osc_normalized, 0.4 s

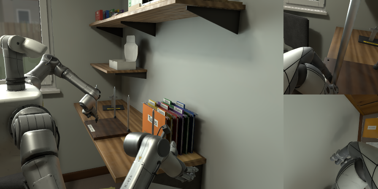R 539 -403 214, 85 49 -17, 23 -66 -71, 104, tips 9 -10 133, 25 112 135, 7 113 135, -11 113 131. L 565 503 107, 62 16 -77, 26 -97 1, 0, tips 17 -40 134, 17 -61 135, 7 -49 68, -11 -47 60. Base. Camera -26 -978 619, 53 82 -22, 84 -54 2

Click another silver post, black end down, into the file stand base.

[0.000, 0.002, 0.000, 0.000, 0.000, 0.000, -1.00, 0.000, 0.000, 0.000, 0.000, 0.000, 0.000, 0.000, 0.000, 0.000, 0.000, 0.000, 0.000, 0.000, 0.596, 0.005, 0.006, 0.001, 0.220, 0.99, 0.000, 0.000, 0.000, 0.000, 0.000, 0.000, 0.000, 0.000, 0.000, 0.000, 0.000, 0.000, 0.000, 0.000, 0.000]
